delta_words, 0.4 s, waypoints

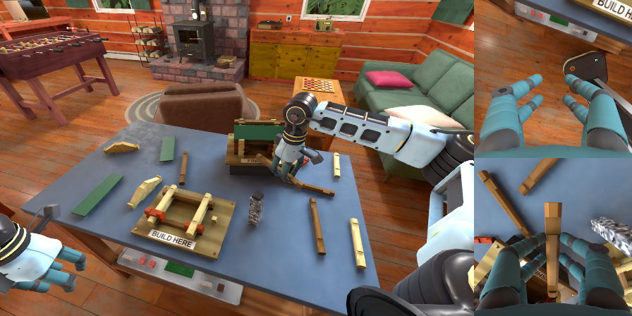R 152 437 413, 1 100 0, -75 1 -67, 16, tips 19 -16 130, 19 16 131, -19 16 130, -19 -17 130. L -352 432 123, 0 100 0, 100 0 2, 31, tips 18 24 131, 19 -23 131, -19 -24 131, -19 24 131. Base. Head -23 42. Camera 572, 0 67 74, 100 0 0

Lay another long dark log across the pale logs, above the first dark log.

R left 154 down 26 near 8 ccw 23 close 15t500510496i500483493m500485494r500515494 L right 0 tipaway 0 open 1t500500500i500500500m500500500r500501500 B500500500
